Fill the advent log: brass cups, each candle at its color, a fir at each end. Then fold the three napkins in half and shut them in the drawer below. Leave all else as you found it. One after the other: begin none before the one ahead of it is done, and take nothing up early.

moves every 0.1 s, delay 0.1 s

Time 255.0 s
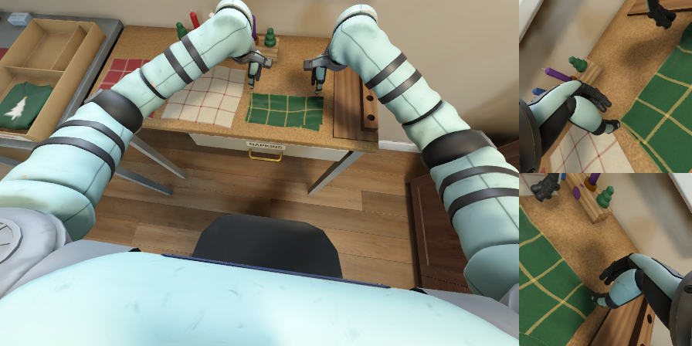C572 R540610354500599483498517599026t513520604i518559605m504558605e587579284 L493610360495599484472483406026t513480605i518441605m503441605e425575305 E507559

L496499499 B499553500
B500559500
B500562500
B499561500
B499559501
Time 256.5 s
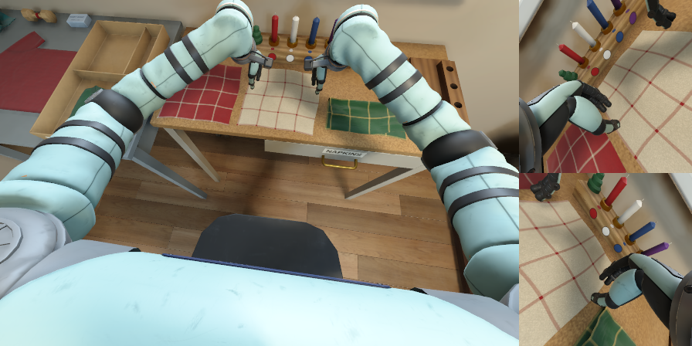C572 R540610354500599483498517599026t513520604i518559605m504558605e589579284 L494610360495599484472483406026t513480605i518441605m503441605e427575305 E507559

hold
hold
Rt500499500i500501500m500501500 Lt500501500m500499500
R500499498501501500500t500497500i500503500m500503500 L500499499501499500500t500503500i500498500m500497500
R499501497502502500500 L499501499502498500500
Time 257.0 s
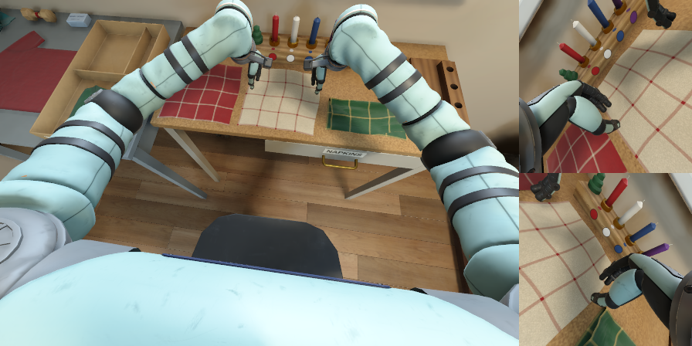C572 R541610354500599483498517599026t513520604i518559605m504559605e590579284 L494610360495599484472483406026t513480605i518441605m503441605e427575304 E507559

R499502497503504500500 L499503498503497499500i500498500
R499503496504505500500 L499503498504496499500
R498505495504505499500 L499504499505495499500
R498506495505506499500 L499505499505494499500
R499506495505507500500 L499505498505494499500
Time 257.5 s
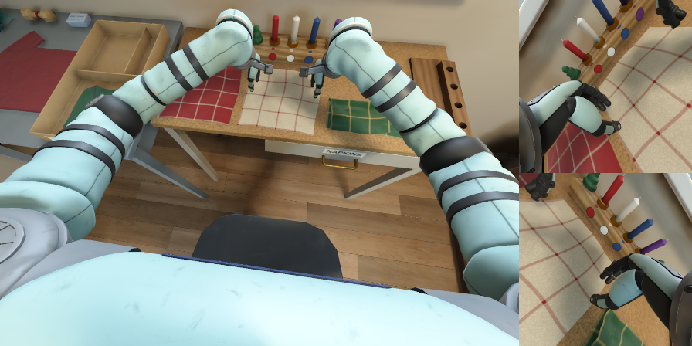C572 R540612353500599489505511599032t513517604i518562605m503561605e590581282 L494612360497599490478490403032t513483605i518439605m503438605e426577303 E507559

R499505495505506500500 L499505498505495499500
R498506496505505499500 L500507498504496499500
R498508496504504500500 L500508499504496499500
R499508497503502500500 L499508499
R500507498 L499507499502499500500
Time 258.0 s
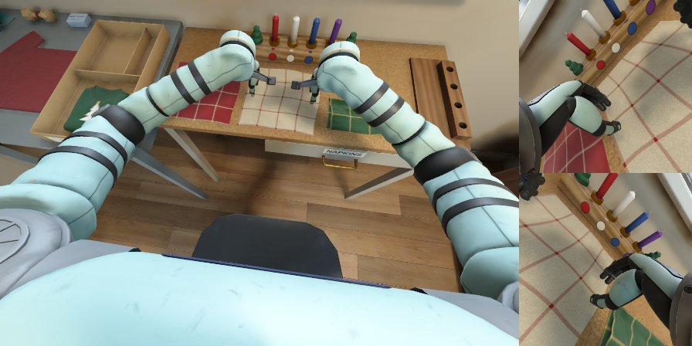C572 R539617352499600498516502599032t513517604i518562605m503561605e590586279 L493617360500600498487498401032t513483605i518439605m503438605e426581301 E507559

R500504499501501500500 L500504499
R500502499 L500502499
hold
hold
hold
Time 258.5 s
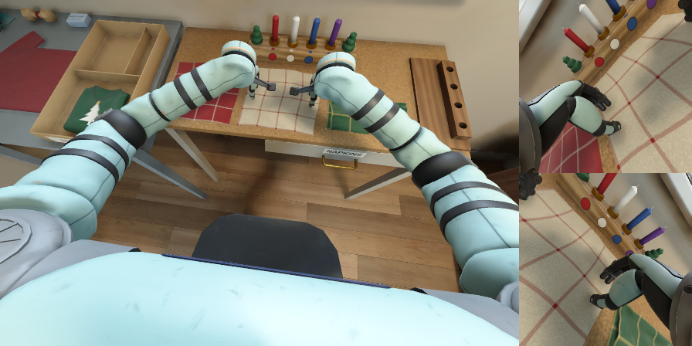C572 R539620352500600500517500598032t513517604i518562605m503561605e590587278 L493620360500600500488500401032t513483605i518439605m503438605e426583299 E507559

R500499499 L500499499
R500501499 L500500499
R500502499 L500501499
R500502499 L500501499
R500501499 L500501499
R500502499
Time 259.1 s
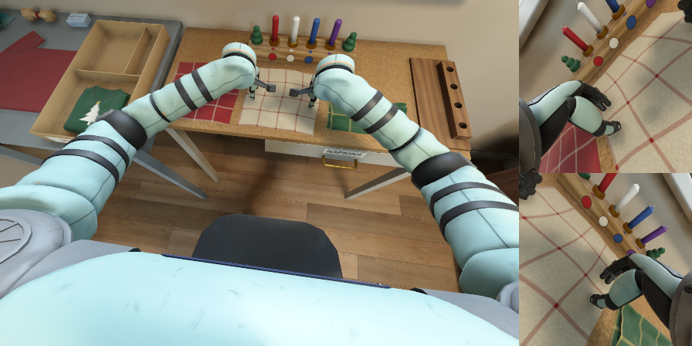C572 R539621352500600500517500598031t513517604i518562605m503561605e590588277 L493621360500600500488500401032t513483605i518439605m503438605e426583299 E507559

L500500499
R500502499
R500503499 L500501499
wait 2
Rt500500501m500500501
Lt500501500
hold
Lm501501500
R500503499t500506500i500495500m500495500 Lt500496500i500505500m500505500
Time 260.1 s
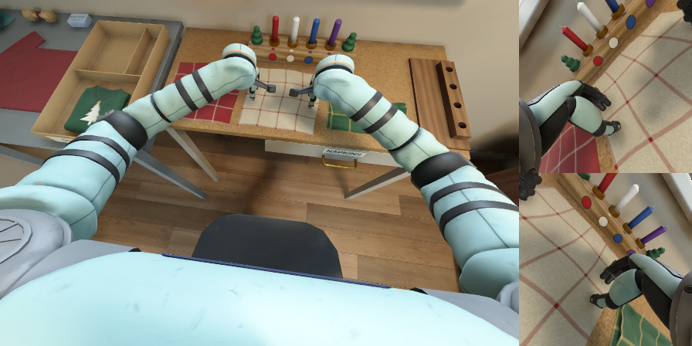C571 R539621352500600500517500598031t512517605i518562605m503561605e590588278 L493621361500600500488500401032t513482604i518439605m503438605e426583300 E507559

R500502499
Ri500494500
Rt500502500i500494500m500499500 Lt500495500i500505500m500505500
Rt500502499i500495500 Li500505500m500505500
Ri500494500 Lt500494500i500506500m500505500
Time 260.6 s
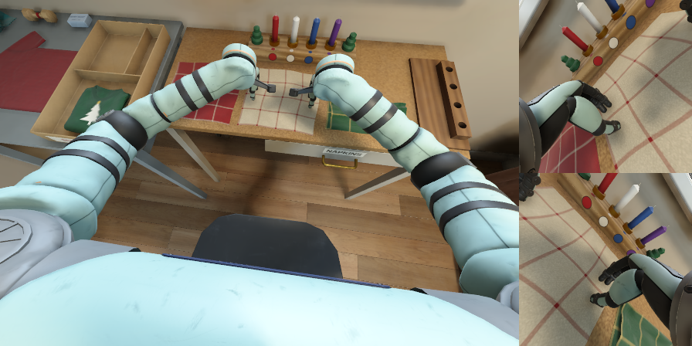C571 R539621352500600500517500598026t512518605i518555606m503560606e590588278 L493621361500600500488500401026t512481605i518442606m503443605e426583300 E507559

Ri500494500 Lt500494500i500502500m500505500
R500501499i500494500 Lt500495500i500501499m500505500
R500502498t500503500i500497499m500499500 Lt500495500m500505500
Rt501507499i499495498m500497499 L499501499t500494500m500505500
Rt501511498i499492497m500495499 Lt500493500m500505500
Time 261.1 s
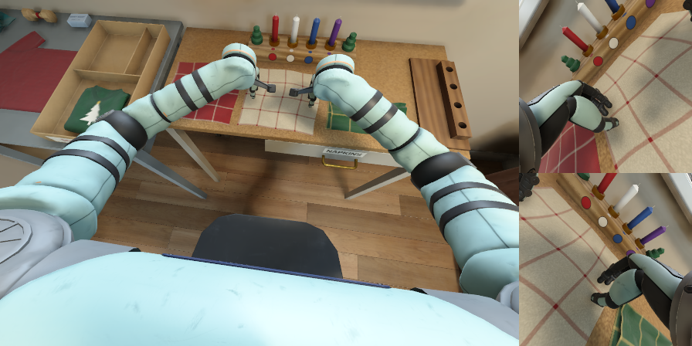C572 R539621352500600501517499598022t512520604i518552606m503559606e590588278 L493621360500600500488500401016t512476605i518444605m503451605e426583300 E507559

Ri499491497 Lt500497499m500505500
Rt500507498i500491497m500497499 L500501500m500505500
Rt500504499i500493498m500498499 Li500499500m500506500
Rt499498502i500504501m500497501 L499500500m500506499
R500501499 Lt501496499i500501500m500501499
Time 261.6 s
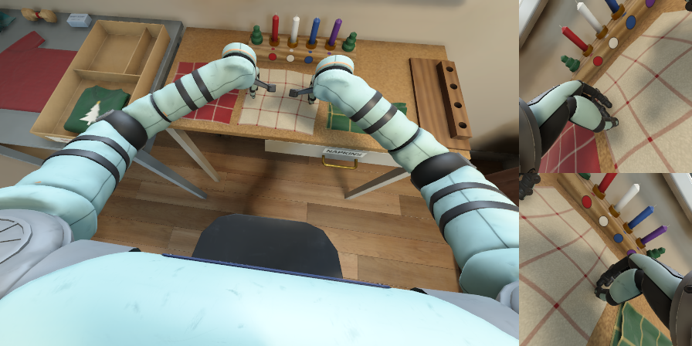C572 R539621352500600500517500598005t513531602i517543603m503555604e590588278 L493621360500600500488500401011t512474605i518443605m503458606e426583300 E507559

R500502498t499499502m500502501 Lt501493499i500503500m500501499
Rt499501501 L500500498t501490498i500506499m500501499
Rt499502501 L500501499
Rt500502501i500501501 Lt500493498i500506499m501502499
Rt500503500 Lm501502499
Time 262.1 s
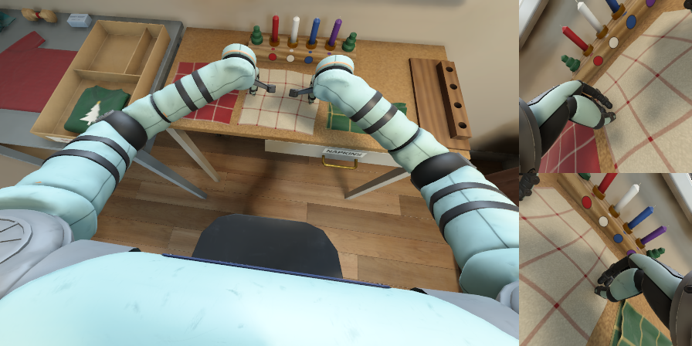C571 R539621352500600500517500598007t513533604i517550605m503556605e590588278 L493621361500600500488500401000t514465603i518446605m503460604e426583300 E507559

R500499500500500500500t500504500 L500499500t499501502i500498501m500502501
Rt500505500 Li500498500
Lt499500501
Rt500505500 Lt499496500
Rt500504499i500497499m500499500
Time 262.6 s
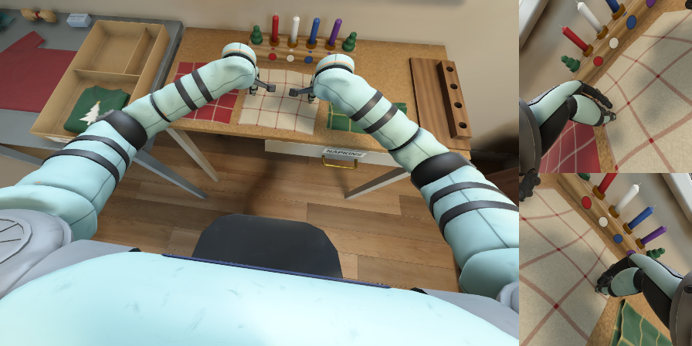C572 R539621352499600500517500598004t513536605i517549606m503557605e589588278 L493621361500600500488500401000t513465604i518445605m503461605e426583299 E507559

Rt500507497i500494498m500498500 Lt499496500
Rt501511496i500490497m500495499 Lt500496499
Lt500495498i500503500m500503499
Lt500491496i499506499m501504498
R500498499 L499499499m501504498
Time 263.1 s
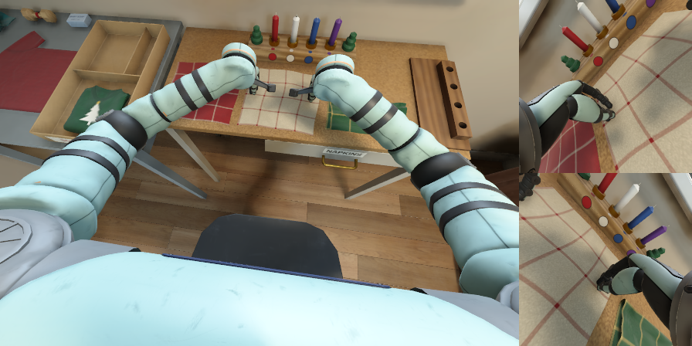C572 R539621352499600500517500598000t512540604i518546605m503552604e589588278 L493621360500600500488500401000t514461604i518446605m503462606e426583299 E507559

R500496499 L499496499t500494497
R499494499t502508497 L499494499
R499493499500500499500 L499493499
R500495499
R500497499 L500497499
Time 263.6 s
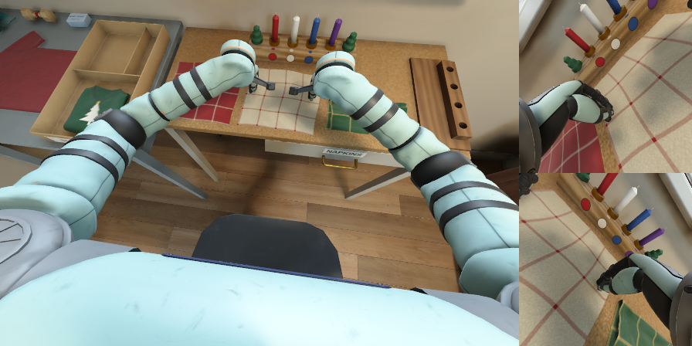C572 R539619352500600500517500598000t511541604i518546605m503552604e589588278 L493619360500600500488500401000t514457602i517448605m504463605e425583299 E507559

Rt502506497 Lt499497499i500502499m500498499
Lt499501501i500499500m500497500
hold
Rt502505498i499495498 Lt499503501i500499500m500497500
Rt502493501i500505500m500507501 Lt498513503i500493501m499488502
Rt501474502i500519501m500516501 Lt498527503i500485501m499472503
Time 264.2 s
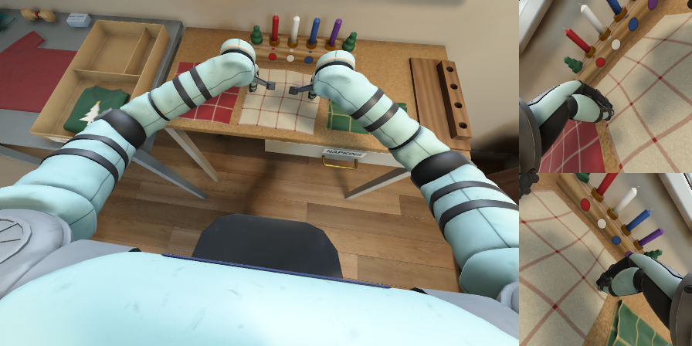C572 R539619352500600500517500598000t511540603i518546605m503552604e589587278 L493619360500600500488500401000t514458603i517447605m504461604e425582300 E507559

Rt502470502i500522501m500518502 Lt498536501i500481500m500471502
Rt500472500i500523500m500516500 Lt500527500m500481500
Rt500482499 Lm500488498
Lt500507499i500497500
Lm500495499
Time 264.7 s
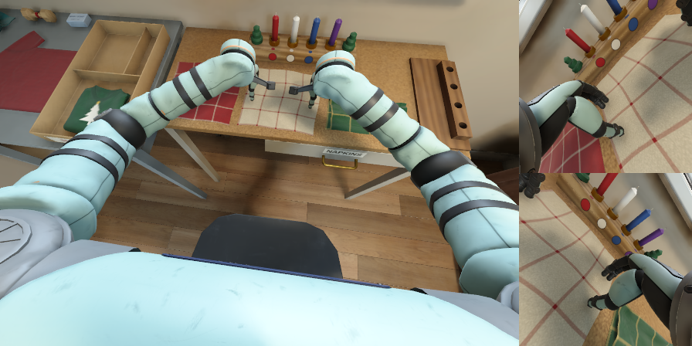C572 R539619352500600500517500598050t513509605i518571606m503572605e589587278 L493619360500600500488500401051t513492605i517428605m503431606e425582300 E507559

hold
hold
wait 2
R500500499 L500500498
R500502499 L500502498
R500502499 L500502499
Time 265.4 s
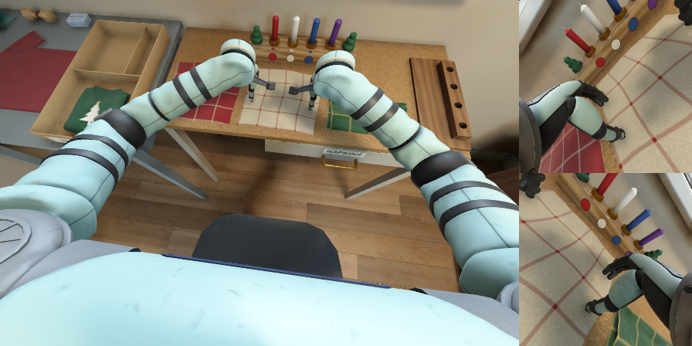C572 R539619352500600500517500598056t513505605i518574605m503574605e589587278 L493619360500600500488500401057t513495605i517426605m503426605e425583299 E507559

R500501499 L499501499
hold
L500499499
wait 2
R500499499
R500500499 L500499499
